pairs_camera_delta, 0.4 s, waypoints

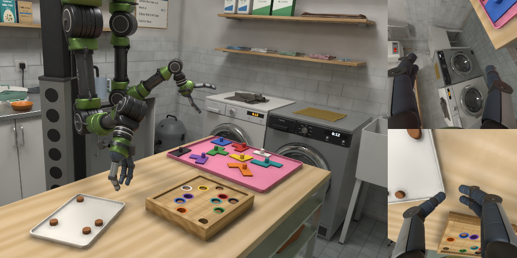R -230 170 1043, -6 95 29, 30 -26 92, 25, tips 0 -22 146, 12 20 147, -12 21 146. L 64 -158 1750, 86 47 17, -50 83 24, 126, tips 0 75 145, 12 -74 147, -12 -74 147. Base. Camera 548, 7 -95 -29

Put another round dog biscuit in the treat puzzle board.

R: position x=-112 y=+12 z=-21 rotation rx=-0.4 ry=+1.4 rz=+0.9 grip=-1 thumb thumb_x=+0 thumb_y=+0 thumb_z=+0 index index_x=+0 index_y=+0 index_z=+0 middle middle_x=+0 middle_y=-1 middle_z=+0 | L: position x=+0 y=+0 z=+0 | base forward=+0 left=+0 turn_left=+0.0
